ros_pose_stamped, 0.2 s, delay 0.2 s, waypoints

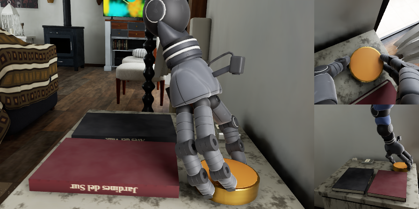R 456 -924 34, 7 -49 -87, -97 -25 6, 87, tips 0 -57 177, 15 46 178, -15 58 178. Camera 99 -1130 238, 67 69 -26, 72 -69 4
pose: {position: {x: 0.4559, y: -0.9245, z: 0.0343}, orientation: {x: 0.768, y: -0.586, z: 0.185, w: 0.181}}
gripper: {position: 0.0869}
thumb: {thumb_x: 0.0000, thumb_y: -0.0573, thumb_z: 0.1768}
index: {index_x: 0.0152, index_y: 0.0462, index_z: 0.1779}
middle: {middle_x: -0.0152, middle_y: 0.0579, middle_z: 0.1779}

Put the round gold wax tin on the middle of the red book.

pose: {position: {x: 0.4539, y: -0.9212, z: 0.0503}, orientation: {x: 0.768, y: -0.587, z: 0.183, w: 0.180}}
gripper: {position: 0.0720}
thumb: {thumb_x: 0.0000, thumb_y: -0.0416, thumb_z: 0.1758}
index: {index_x: 0.0152, index_y: 0.0406, index_z: 0.1771}
middle: {middle_x: -0.0152, middle_y: 0.0389, middle_z: 0.1769}
